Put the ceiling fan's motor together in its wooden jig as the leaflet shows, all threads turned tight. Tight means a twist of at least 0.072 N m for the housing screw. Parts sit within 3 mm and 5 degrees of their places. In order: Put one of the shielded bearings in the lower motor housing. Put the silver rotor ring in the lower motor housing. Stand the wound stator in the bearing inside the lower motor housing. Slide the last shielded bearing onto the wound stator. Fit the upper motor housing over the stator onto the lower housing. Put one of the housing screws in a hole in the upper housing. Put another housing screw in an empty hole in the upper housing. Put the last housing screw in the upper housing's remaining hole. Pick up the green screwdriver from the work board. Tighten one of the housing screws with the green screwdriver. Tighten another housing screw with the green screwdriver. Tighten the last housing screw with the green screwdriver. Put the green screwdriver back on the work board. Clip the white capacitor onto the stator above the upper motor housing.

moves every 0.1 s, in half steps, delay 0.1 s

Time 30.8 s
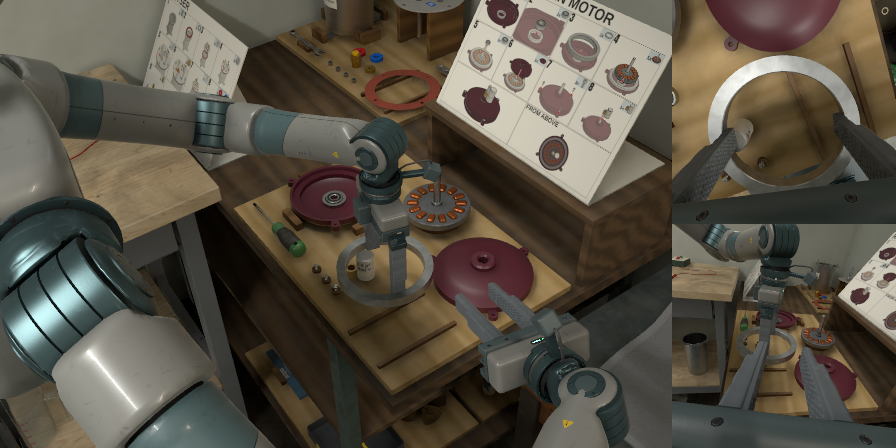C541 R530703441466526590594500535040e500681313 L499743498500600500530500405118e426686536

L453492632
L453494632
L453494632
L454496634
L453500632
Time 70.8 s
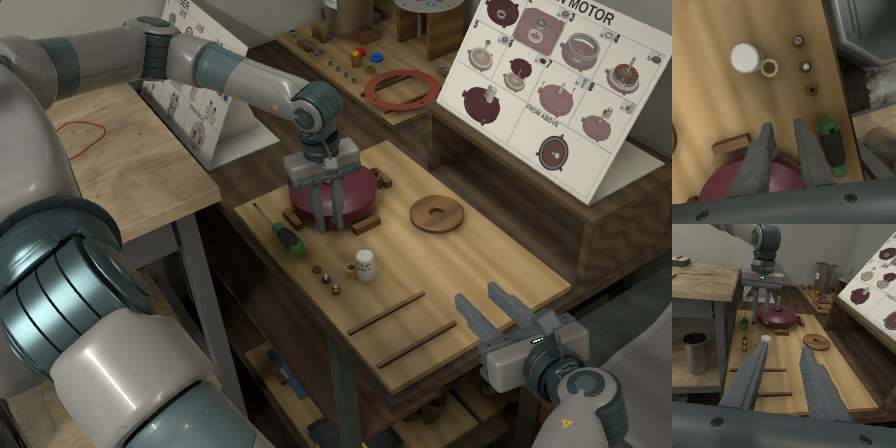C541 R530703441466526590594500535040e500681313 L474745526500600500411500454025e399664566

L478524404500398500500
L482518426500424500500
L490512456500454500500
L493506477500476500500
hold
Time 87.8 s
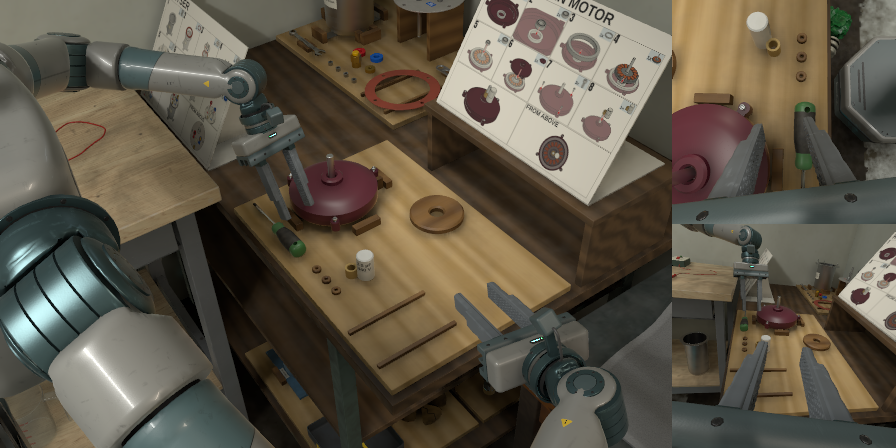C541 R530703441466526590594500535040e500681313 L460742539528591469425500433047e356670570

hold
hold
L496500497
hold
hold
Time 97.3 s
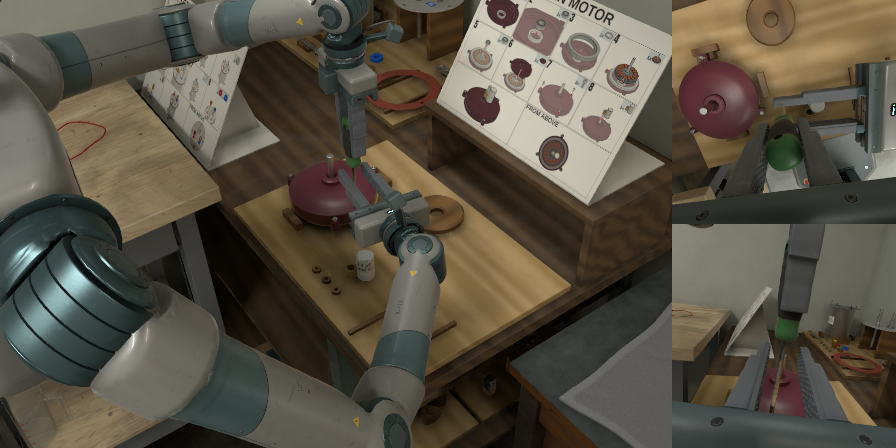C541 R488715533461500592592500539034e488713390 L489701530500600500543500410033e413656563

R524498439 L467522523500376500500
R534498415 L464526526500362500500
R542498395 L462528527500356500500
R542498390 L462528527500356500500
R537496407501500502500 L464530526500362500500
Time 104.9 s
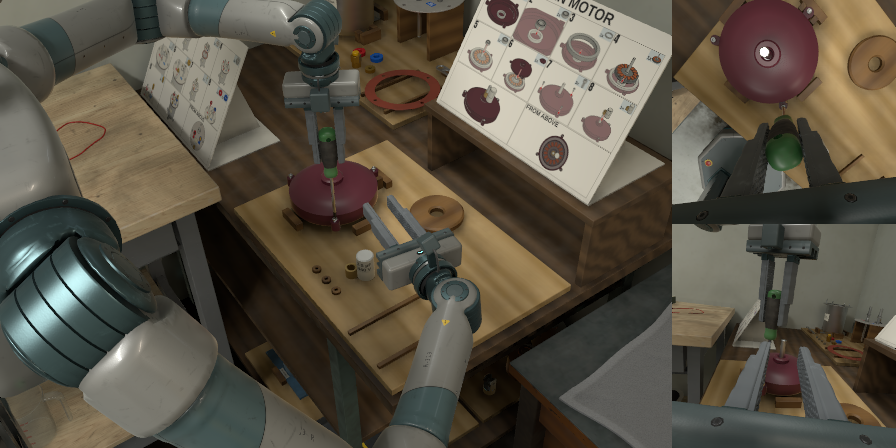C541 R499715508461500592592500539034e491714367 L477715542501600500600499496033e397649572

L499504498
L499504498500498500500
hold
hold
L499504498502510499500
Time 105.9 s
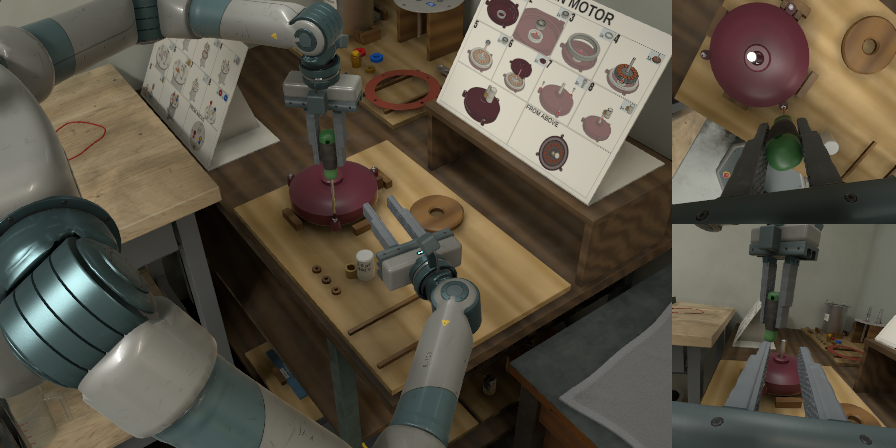C541 R499715508461500592592500539034e491714368 L478716541500600501593500464033e398648571

L502504490500658500500
L500504491499660498500
L499504489500660500500
L497504490500660500500
L496504491500660500500
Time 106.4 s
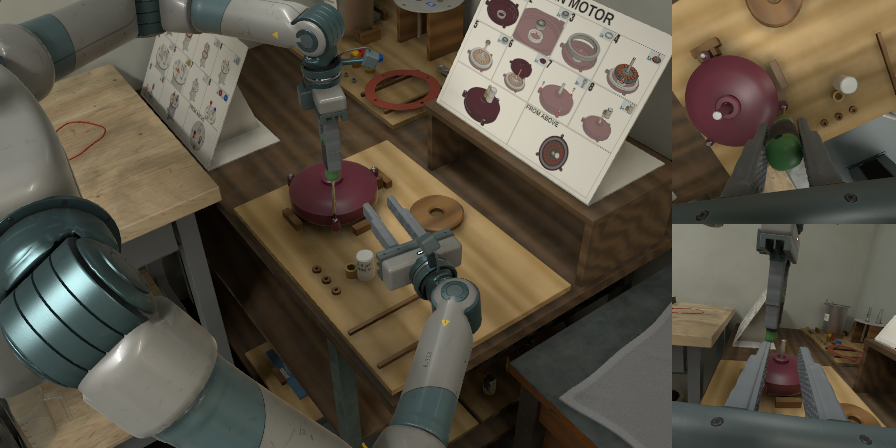C541 R499715508461500592592500539034e491714368 L478716540501600500513500401033e399645572

L494504492500660500500e503486501
L492504493500660500500e501484502
L490504494500660500500
L491504495500660500500
L490504498498658501500
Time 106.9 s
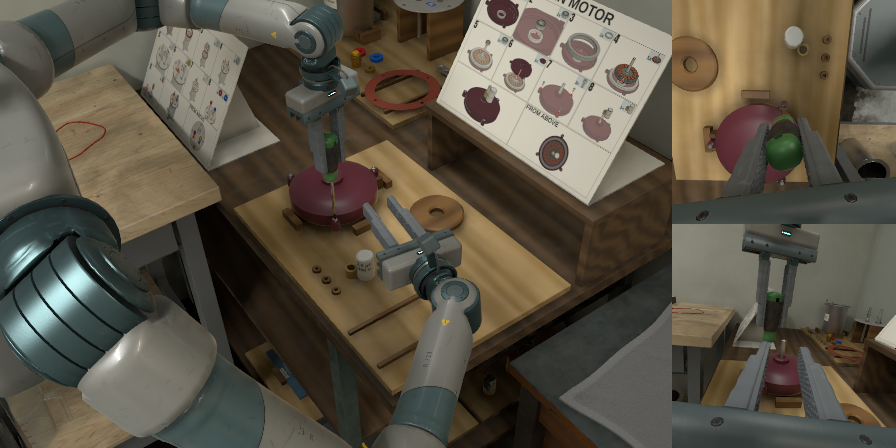C541 R499715508461500592592500539034e491713368 L478716539500600500419500442033e399642572

L491504500498656501500
L491504500500654500500
L490502503500652500500
L492502502500652500500e501488502
L494502505500652500500e501486502
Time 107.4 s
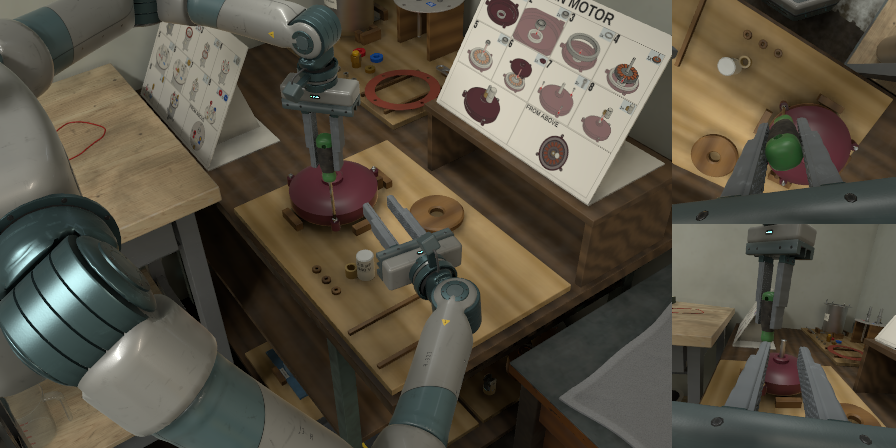C541 R499715508461500592592500539034e491713368 L476716539500600500410500543033e399640573

L495502504500652500500e503486501
L496502506500652500500
L498496505500624500500
L499482503500580500500
L499478498500510500500
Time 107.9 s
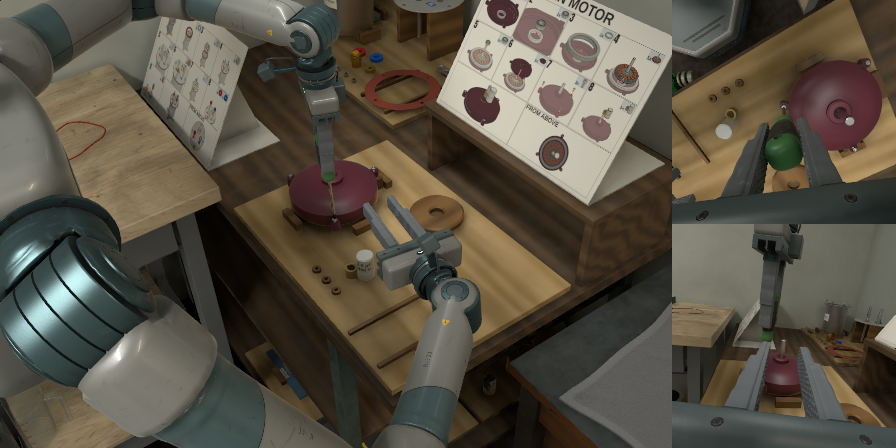C541 R499715508461500592592500539034e491713368 L476716540499600500487500599033e398638573

L497480495500442500500
L497488490500392500500
L499494489500366500500
L502496490500356500500e507508497
L503498492500352500500e507508497
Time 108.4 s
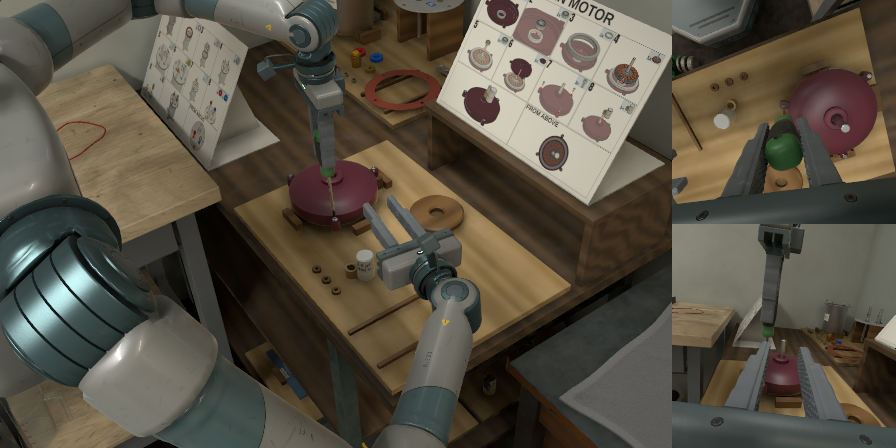C541 R499715508461500592592500539034e491713368 L475713540499600500456500590033e398637573

L505496493500350500500
L505498493500350500500
L505498493500350500500
L505498496500348500500e505508497
L506498499500346500500
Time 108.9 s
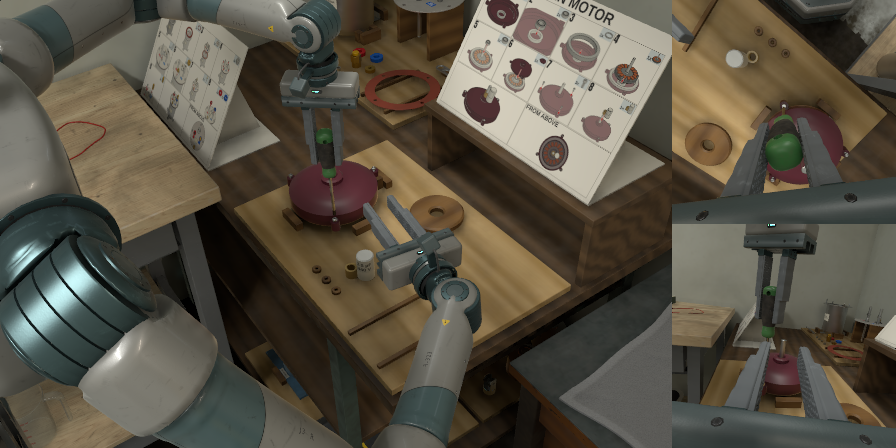C541 R499715508461500592592500539034e491713368 L477713539500600499400500509033e399639573

L507496501500344500500
L505498502500342500500
L505498502500342500500
L504498505500342500500
L503498505500342500500e503512496
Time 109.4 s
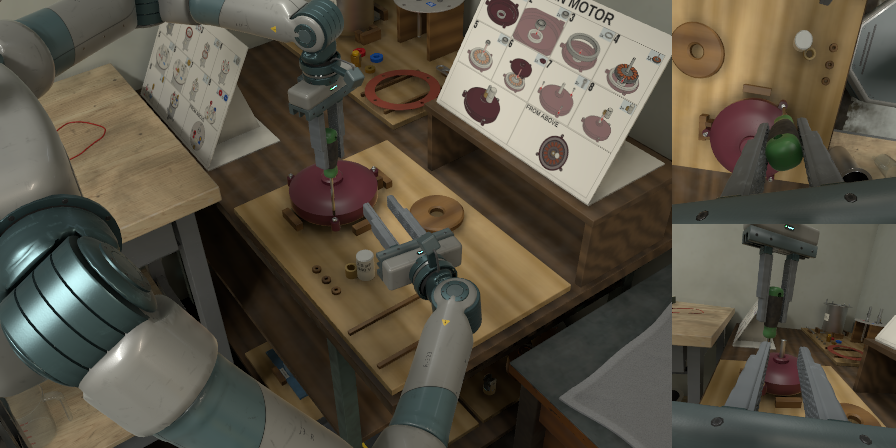C541 R499715508461500592592500539034e491713368 L478713539500600499445499417033e399641572

L501498506500342500500
L498498505502344499500
L496502506500344500500
L495504504500342500500e501516497
L495502504500342500500
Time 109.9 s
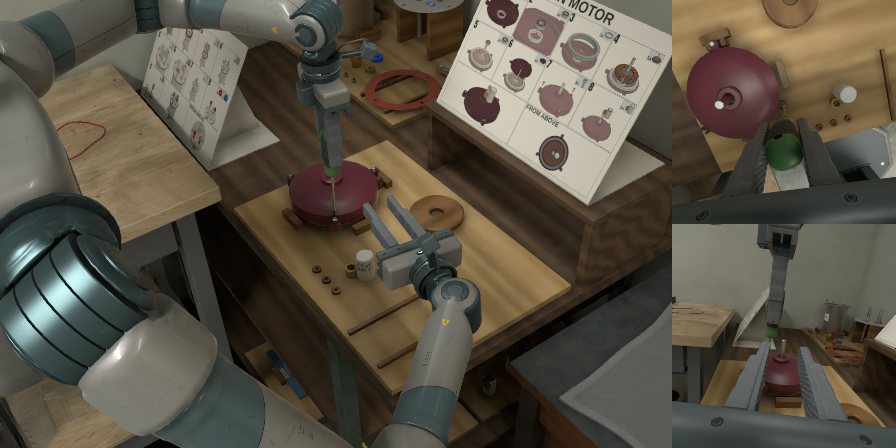C541 R499715508461500592592500539034e490713368 L478714541501600500548499412033e399644572

L493502503501342502500
L492504502501358502500
L494510501501400502500
L496514500
L497510499
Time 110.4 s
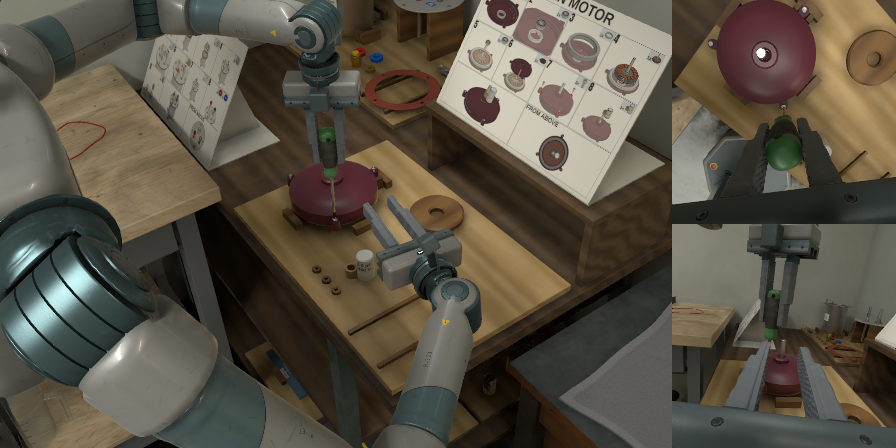C541 R499715508461500592592500539034e491713368 L477715542500600500600500493033e398647572

hold
hold
hold
L501502497500548500500
L503502496500596500500e509486500
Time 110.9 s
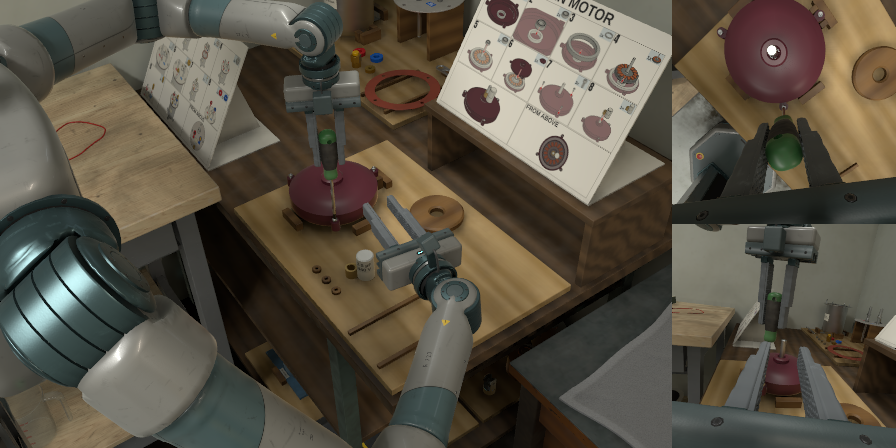C541 R499715508461500592592500539034e491713368 L477716542500600501600500502033e398648571

L504502494499636498500
L505502491499652498500
L504502489499656498500
L502502490500658500500
L501502488500660500500
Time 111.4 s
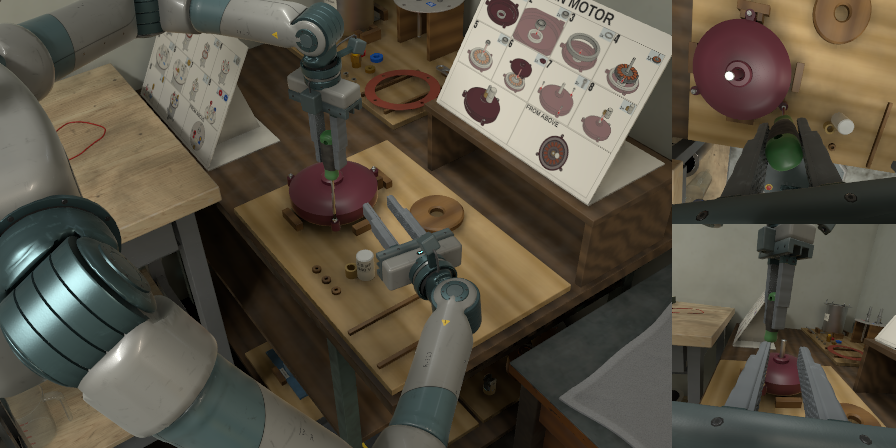C541 R499715508461500592592500539034e491714368 L478716541500600500571500429033e399645572

L499502489500660500500e504488500
L497502488500660500500e503486501
L495502489499660498500e503488501
L494502492500660500500e503490501
L492502493498660501500e503490501
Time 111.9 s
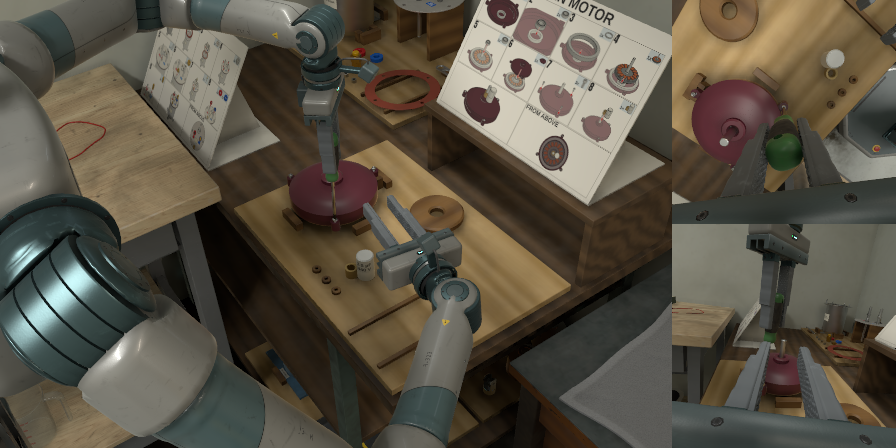C541 R499715508461500592592500539034e491713368 L478716540501600500470500404033e400643572

L490502494498660501500e503488501
L491502495500660500500e501486502
L489502496500658500500
L490502498500656500500
L491502500500654500500
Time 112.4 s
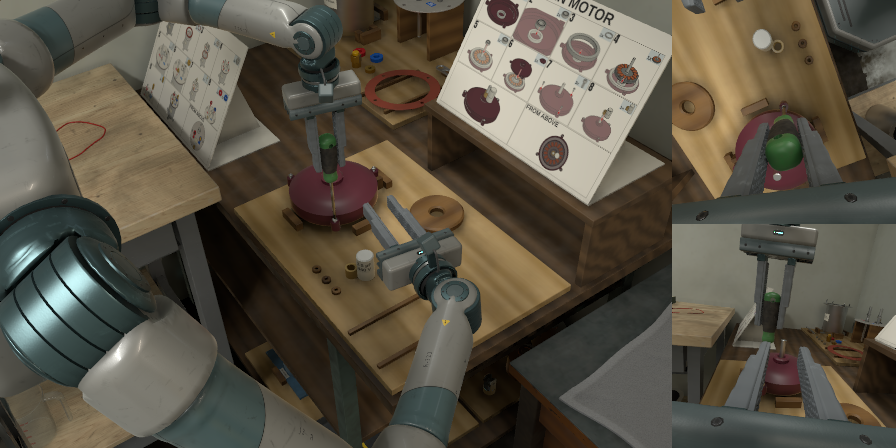C541 R499715508461500592592500539034e491713368 L477716539500600500402500482033e399640572

L492502502500652500500
L493502503500652500500
L494502505500652500500
L494502505500652500500e503486501
L496502506500652500500
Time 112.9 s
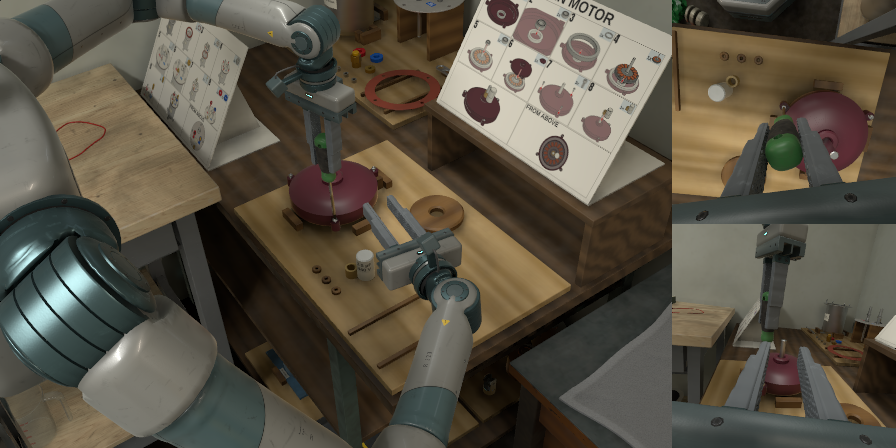C541 R499715508461500592592500539034e491713368 L476716540499600500434500575033e399638573

L498494505500624500500
L499482503500578500500
L499478498500510500500
L497480495500442500500
L497488490500392500500
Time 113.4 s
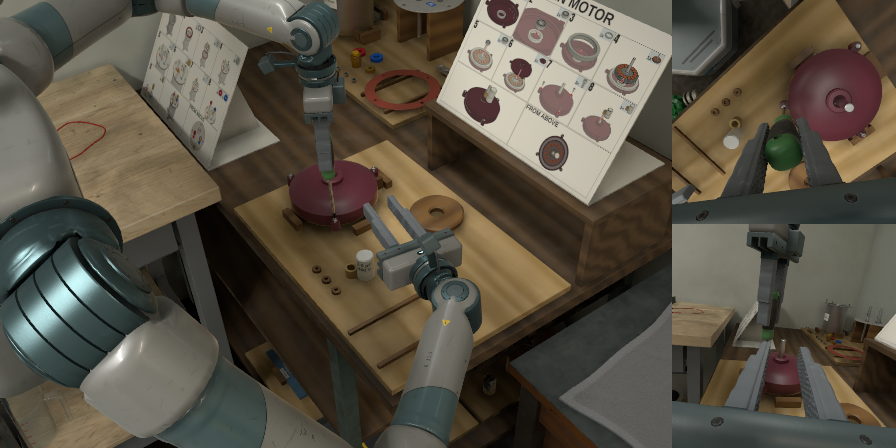C541 R499715508461500592592501539034e491714367 L476715541499600500500500600033e398635573

L499494489500366500500
L502496490500356500500
L503498492500352500500e509506496
L503498492500352500500
L504498494500350500500
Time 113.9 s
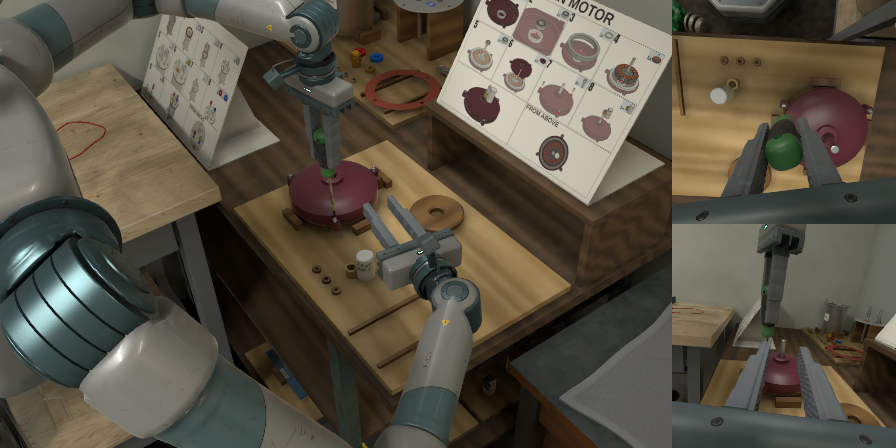C541 R499715508461500592592500539034e491714367 L476713539499600500424500565033e398637573

L506498495500350500500
L507498497500348500500
L508498498500346500500
L506498499500344500500e507508497
L504498500500342500500
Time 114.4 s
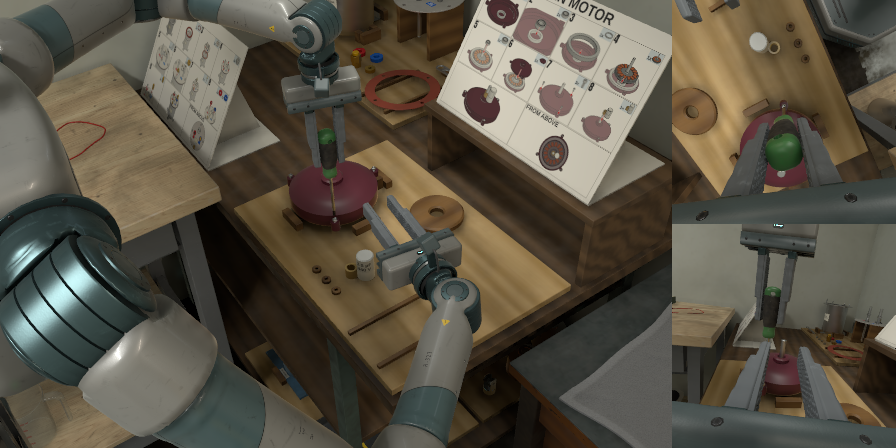C541 R499715508461500592592500539034e491713368 L477713539500600499406500467033e399639572

L505496502500342500500
L504496505500342500500
L503498505500342500500
L501498506500342500500
L498500505500342500500e499512498
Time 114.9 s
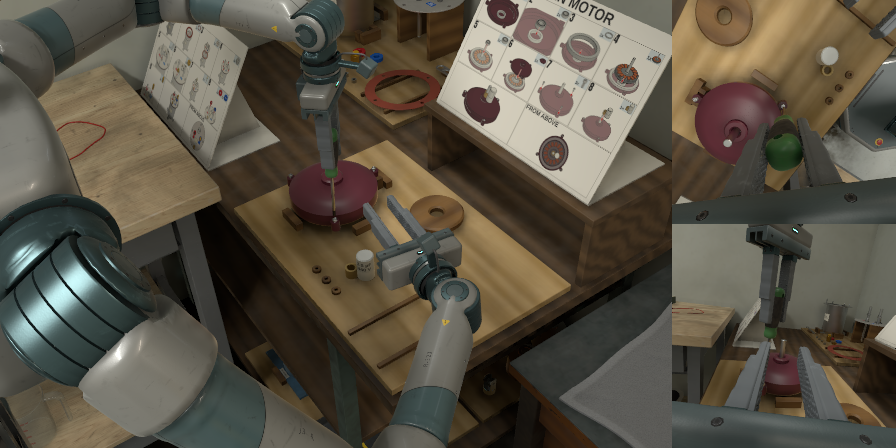C541 R499715508461500592592500539034e491713368 L478713540500600499485499401033e399641572

L496502506501344502500
L495502504501344502500
L494502505501344502500
L493502503502346499500
L493504503502358499500e497512499
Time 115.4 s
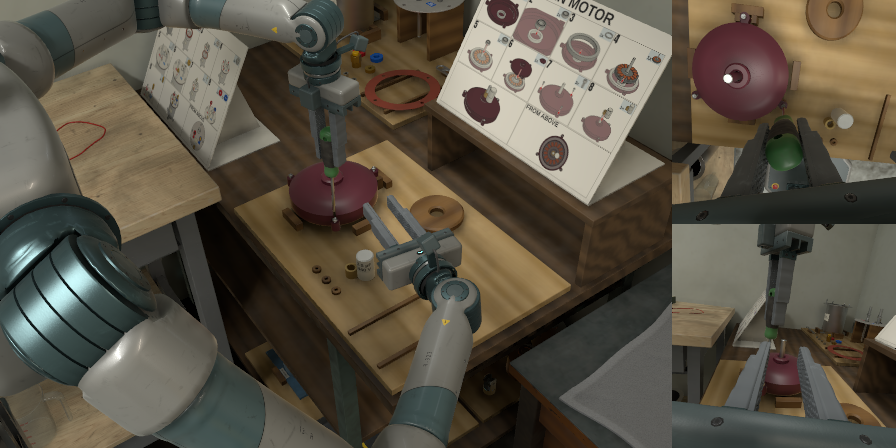C541 R499715508461500592592500539034e491713368 L478714541500600500580500440033e399644572

L494508501502398499500
L495514498
hold
L499506498
L499502498500498500500
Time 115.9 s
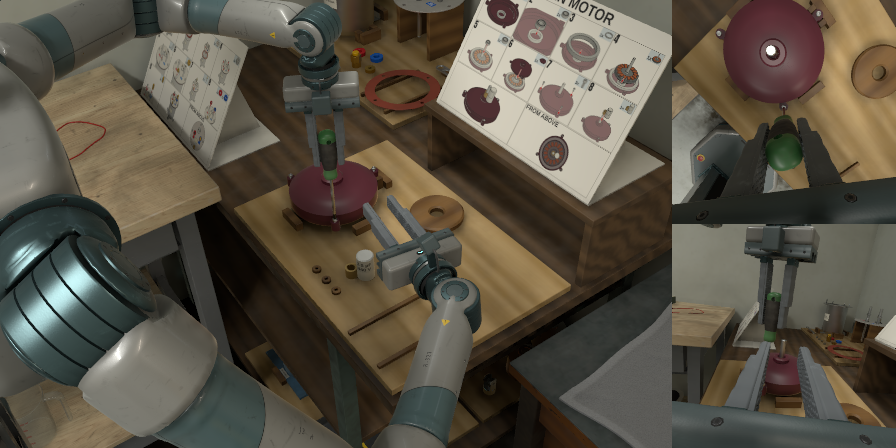C541 R499715508461500592592500539034e491713368 L477716542500600501600500501033e398646572

hold
hold
L501502497500546500500
L505502496500592500500
L505502493500632500500
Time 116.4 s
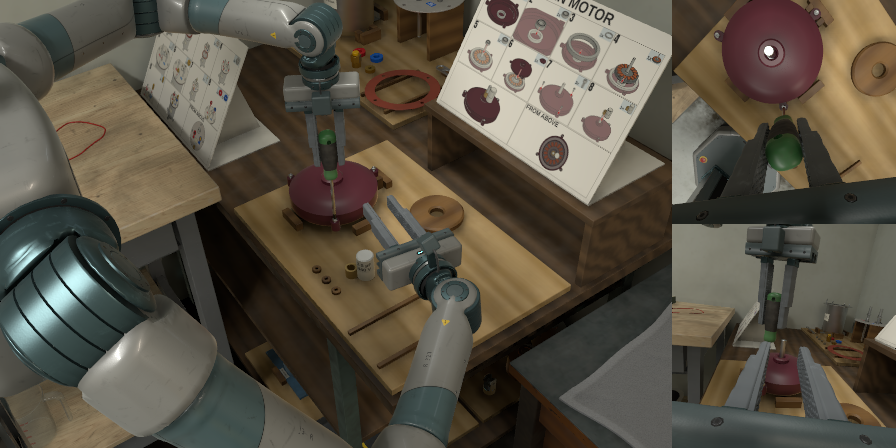C541 R499715508461500592592500539034e491713368 L477716542500600501600500492033e398646572

L505502493500648500500
L503502492499656498500
L502502490499658498500e509484500
L499502489499660498500
L499502489500660500500
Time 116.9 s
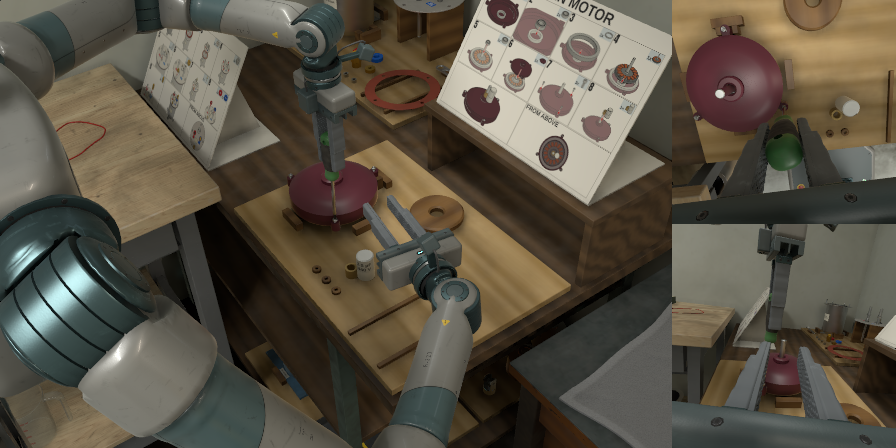C541 R499715508461500592592500539034e491713368 L478716541501600500546500411033e399644572

L497502490500660500500
L496502491500660500500
L493502490500660500500
L491502491500660500500
L492502493500660500500e506486499
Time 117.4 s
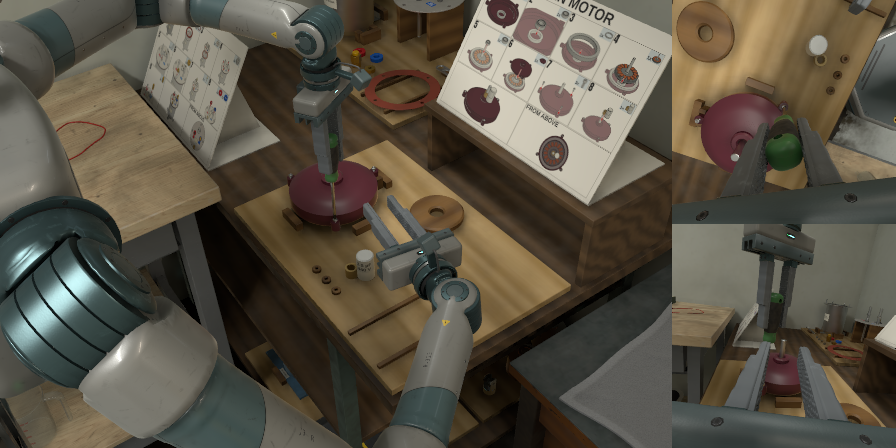C541 R499715508461500592592500539034e491714368 L478716539501600500443500418033e399641572

L491502495498660501500
L490502498498658501500
L490502498500656500500
L491502500500654500500
L492502502500652500500
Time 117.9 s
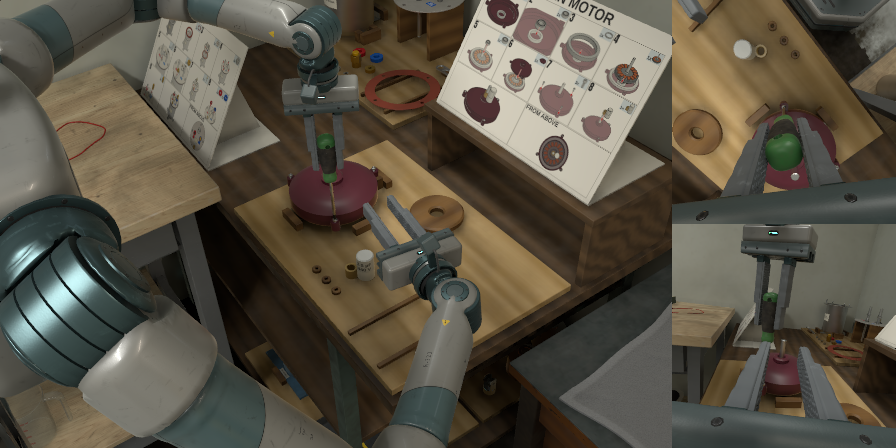C541 R499715508461500592592500539034e491713368 L477716539500600499400500500033e399639573

L493502503500652500500e504488500
L494502505500652500500
L495502504500652500500
L496502506500652500500
L498496505500628500500
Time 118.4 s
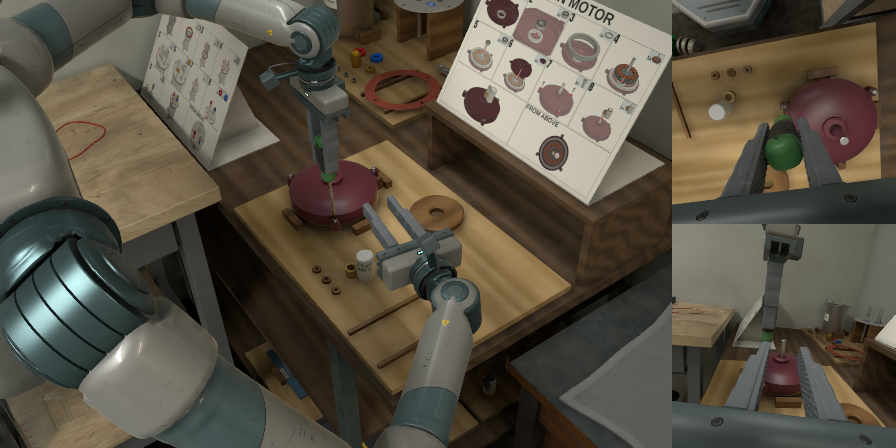C541 R499715508461500592592500539034e491714367 L476716540499600500449500586033e399636573

L499484503500584500500
L497478499500518500500
L497478495502448499500
L497486490500396500500e504498498
L499494489500368500500e505504497
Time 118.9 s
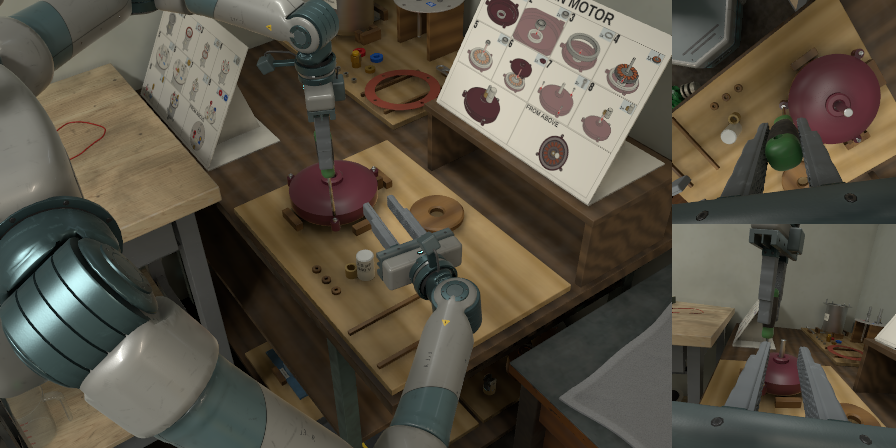C541 R499715508461500592592500539034e491714367 L475714541499600500484500599033e398635573

L502496490500356500500e507506497
L503500492500352500500e507510497
L505498493500350500500
L505498493500350500500
L506496495500350500500
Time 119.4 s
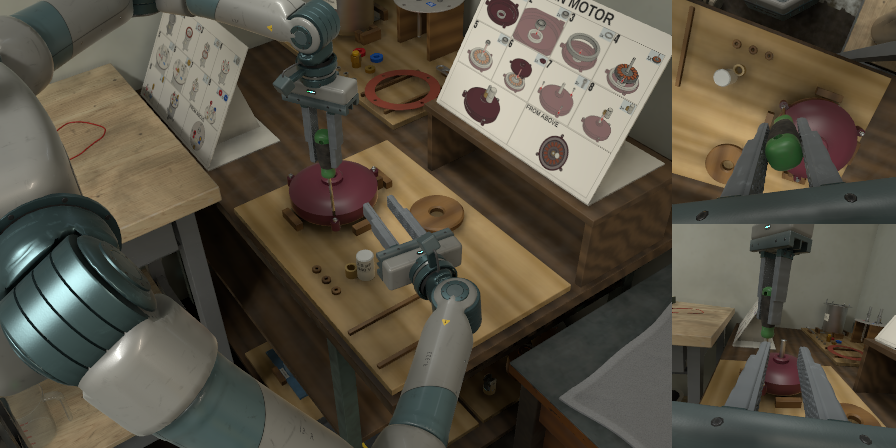C541 R499715508461500592592500539034e491713368 L476714539499600500409500541033e399636573

L506496495500348500500e505510497
L505498497500346500500e505508497
L506498499500344500500
L505498502500342500500
L506498504500342500500
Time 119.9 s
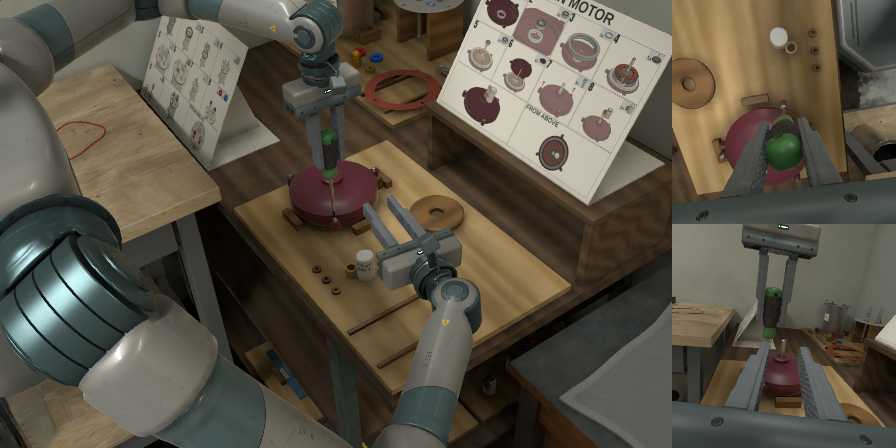C541 R499715508461500592592500539034e491713368 L478714539500600499420499440033e400638573

L504498505500342500500e505508497
L502498504500344500500
L500498504500344500500
L498498505500344500500
L498500505500342500500
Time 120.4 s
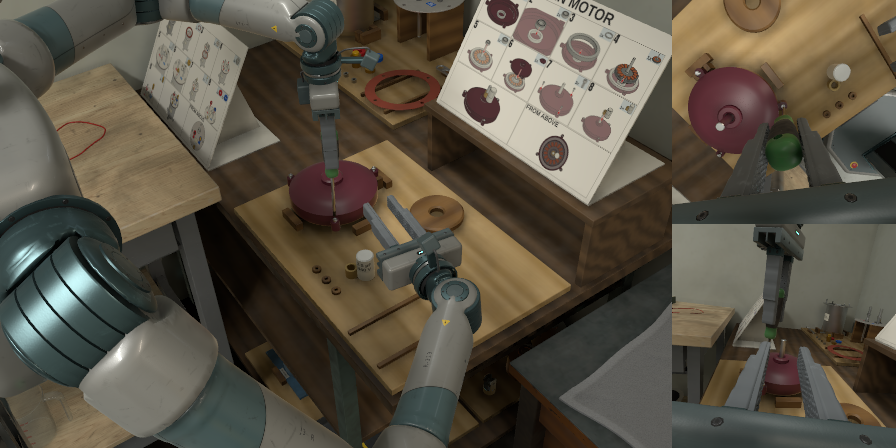C541 R499715508461500592592500539034e491714367 L478714540501600499504499400033e399640572

L496502506501342502500
L494502505501342502500e501512497
L493504503501346502500e499510498
L493504503502354499500
L494508501502394499500
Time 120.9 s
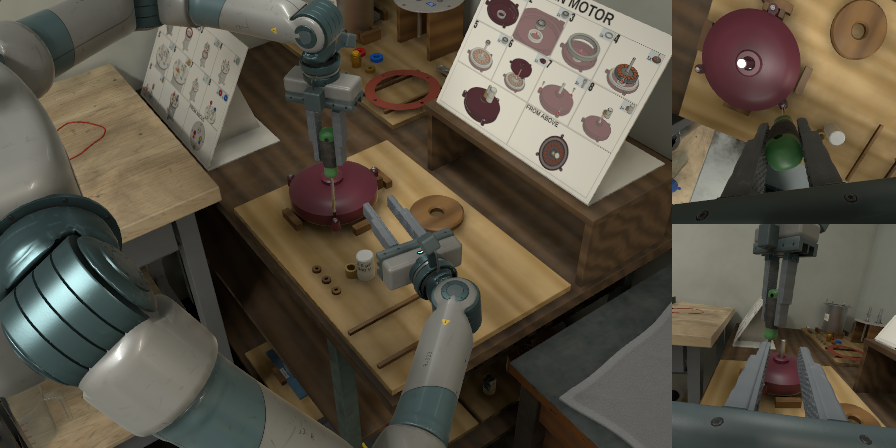C541 R499715508461500592592500539034e491713368 L478715542500600500594500467033e398642572

L496512500
L496512497
hold
hold
hold
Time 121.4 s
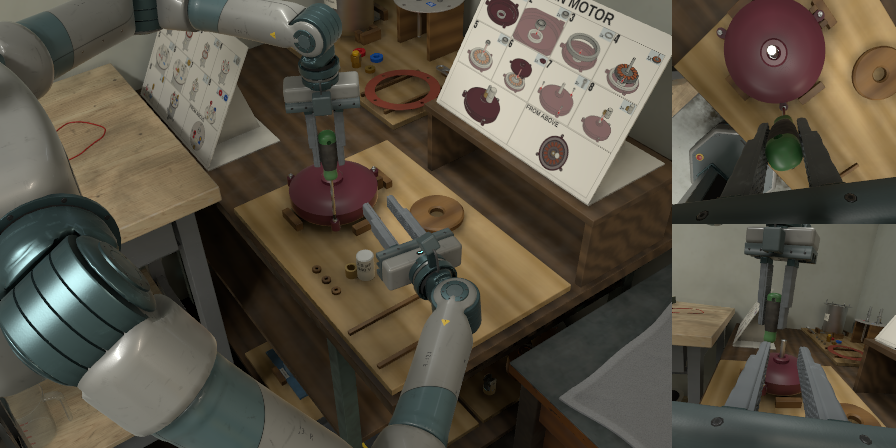C541 R499715508461500592592500539034e491713368 L477716542500600501600500502033e398644572

hold
L501502497500546500500
L505502496500592500500
L506502495500630500500
L505502493500648500500
L503502492499656498500e511486499
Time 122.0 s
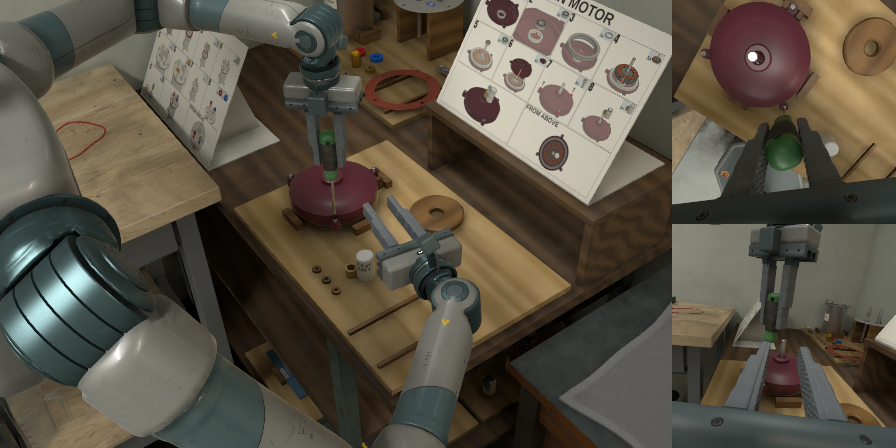C541 R499715508461500592592500539034e491713368 L478716542500600501594500466033e399644572

L502502490499658498500
L499502489499660498500
L499502489500660500500
L497502488500660500500
L495502489500660500500
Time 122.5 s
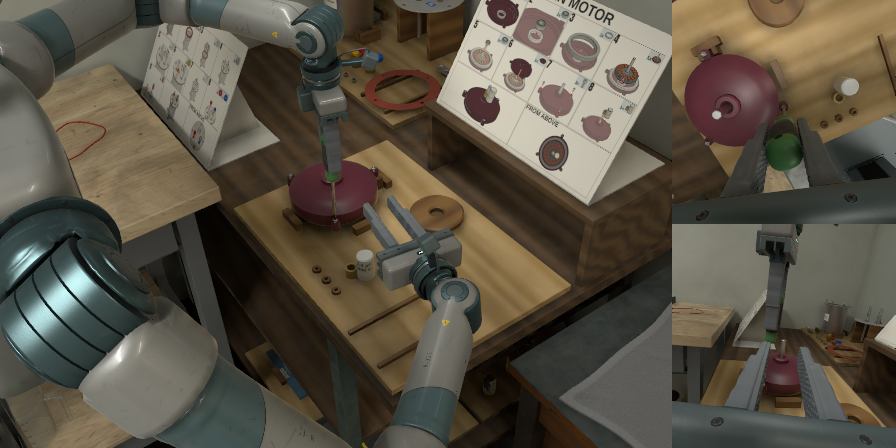C541 R499715508461500592592500539034e491714367 L478716540501600500515500401033e399641572

L493502490500660500500e508486498
L492502493498660501500
L490502494498660501500
L491502495500660500500
L489502496500658500500
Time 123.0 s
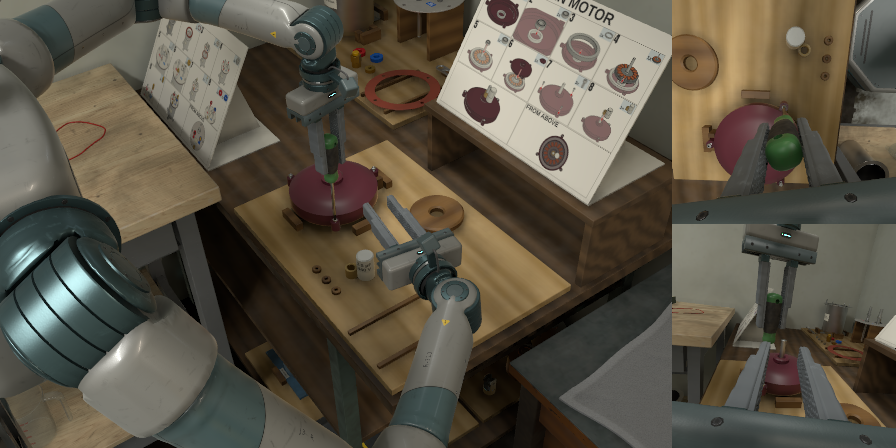C541 R499715508461500592592500539034e491713368 L478716539501600500427500432033e400638572

L490502498500656500500
L491502500500654500500
L492502502500652500500e504486500
L493502503500652500500
L494502505500652500500
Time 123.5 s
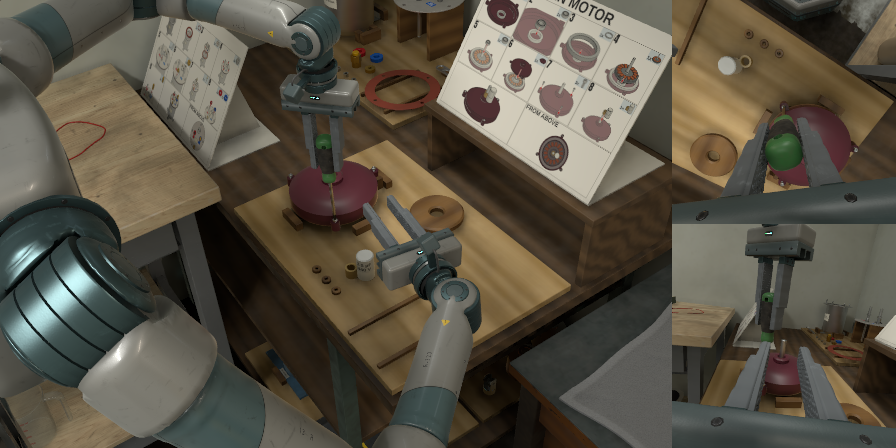C541 R499715508461500592592500539034e491714368 L476716539500600499405500531033e399637573

L495502504500652500500
L496502506500652500500
L498496505500626500500
L499484503500584500500
L499478498500518500500
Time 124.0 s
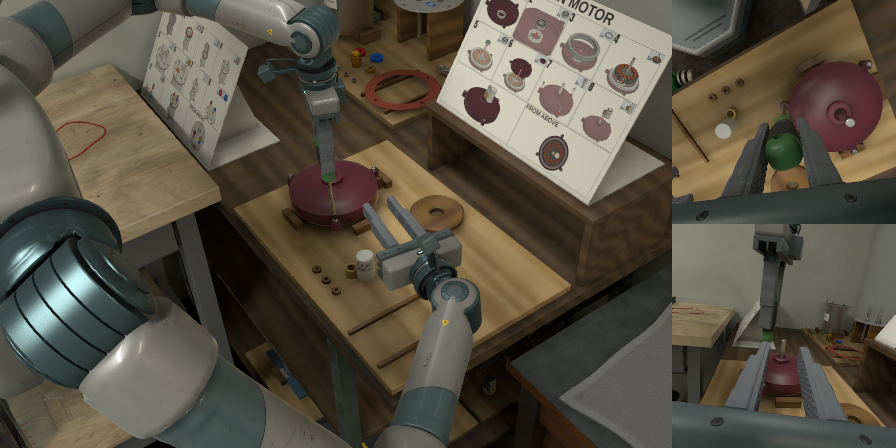C541 R499715508461500592592500539034e491714367 L475716540499600500486500599033e399635573

L497478495502448499500e508486498
Re503494505 L497486490502396499500
L499492489500368500500
L502496490500356500500
L503500492500352500500
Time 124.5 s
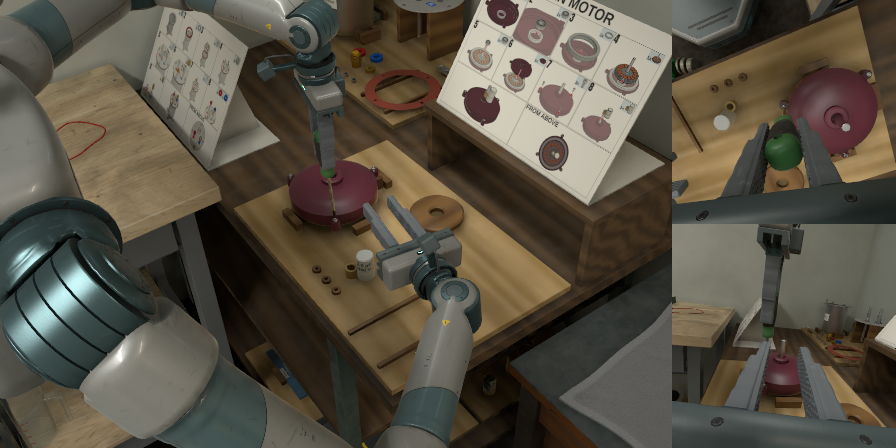C541 R499715508461500592592500539034e491713367 L475714540500600500458500591033e399632573

L504500494500350500500
L505498493500350500500
L505496493500350500500
L506498495500348500500
L505498497500346500500
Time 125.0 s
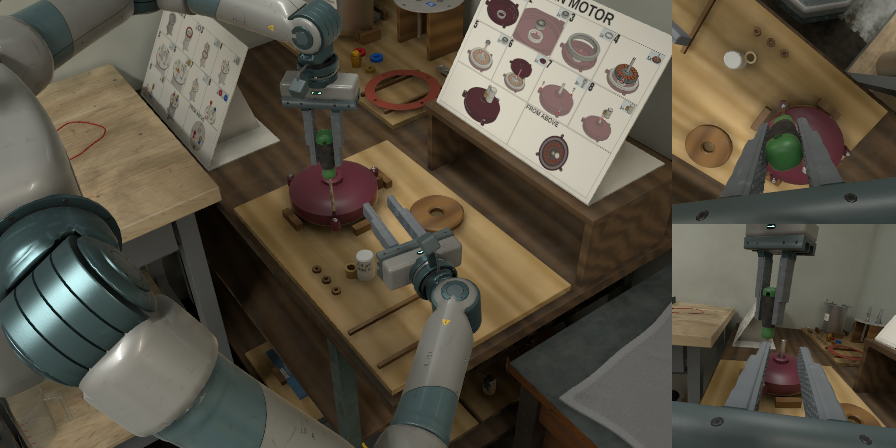C541 R499715508461500592592500539034e491713367 L477714539499600500401499511033e400635573

L507498501500344500500
L505496502500342500500e505508497
L506496504500342500500
L504498503502342499500
L503498505502344499500
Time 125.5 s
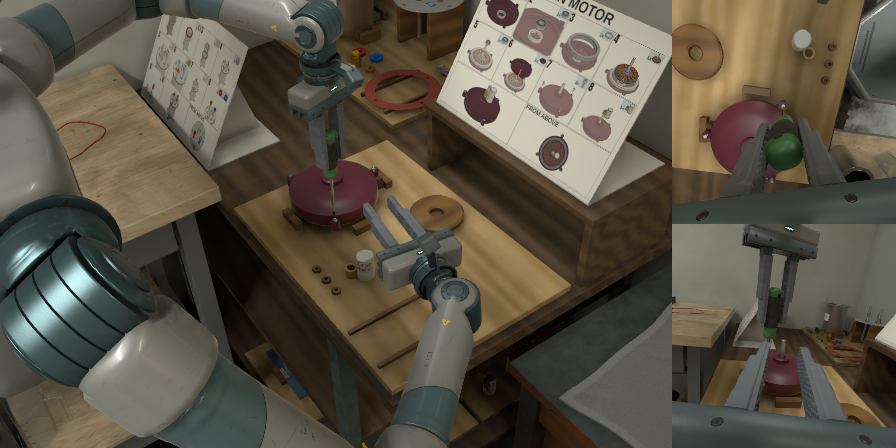C541 R499715508461500592592501539034e491713367 L478714539500600499443499418033e400637573

L501498506502344499500
L499498507500342500500e497510499
L498502505500342500500
L495504504500342500500
L494504505500344500500
